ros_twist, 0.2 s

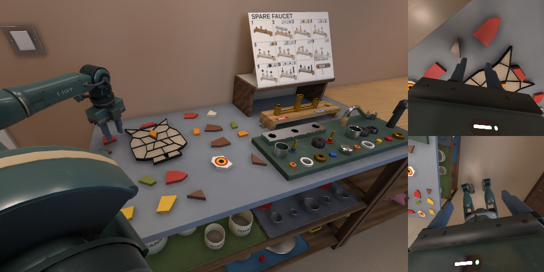R 349 -46 352, 0 0 -100, 0 -100 0, 110. L 262 685 61, 3 9 -100, 94 33 6, 41. Base. Head 45 34. Camera 92 62 435, 58 58 -57, 71 -71 0

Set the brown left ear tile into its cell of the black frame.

right_twist: {linear: {x: 0.000, y: 0.000, z: 0.000}, angular: {x: 0.00, y: 0.00, z: 0.00}}
right_gripper: {position: 0.110}
left_twist: {linear: {x: -0.164, y: -0.024, z: -0.041}, angular: {x: -0.27, y: 0.03, z: 0.65}}
left_gripper: {position: 0.037}
cmd_vel: {linear: {x: 0.000, y: 0.000}, angular: {z: 0.00}}
head: {pan: 0.00, tilt: 0.00}
